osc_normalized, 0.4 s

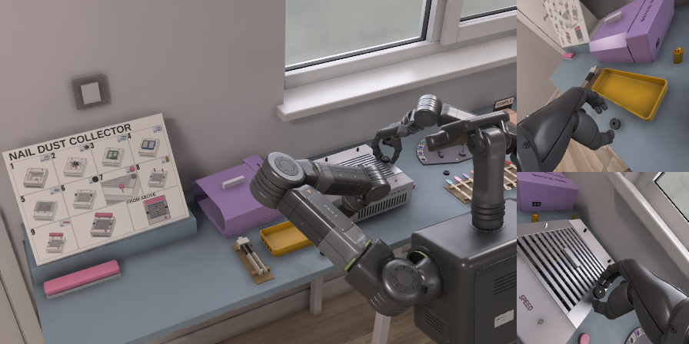R 647 -176 104, 0 -1 -100, 92 39 0, 31, tips 15 24 124, 23 70 125, 6 69 125, -10 40 66, -21 39 60. L 449 156 60, 0 0 -100, -49 -87 0, 42, tips 15 -19 124, 24 -75 125, 7 -76 125, -10 -40 66, -21 -38 59. Base. Camera -550 809 1099, 75 -34 -57, -43 -90 -2

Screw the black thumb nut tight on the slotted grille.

[-0.002, 0.002, -0.001, 0.000, 0.000, 0.000, 0.63, 0.001, 0.034, 0.000, 0.000, -0.039, 0.000, 0.000, -0.048, 0.001, 0.000, 0.000, 0.000, 0.000, 0.000, 0.000, 0.000, 0.000, 0.000, 0.000, 0.000, 0.000, 0.13, 0.000, 0.000, 0.000, 0.000, 0.000, 0.000, 0.000, 0.000, 0.000, 0.000, 0.000, 0.000, 0.000, 0.000, 0.000, 0.000, 0.000, 0.000]
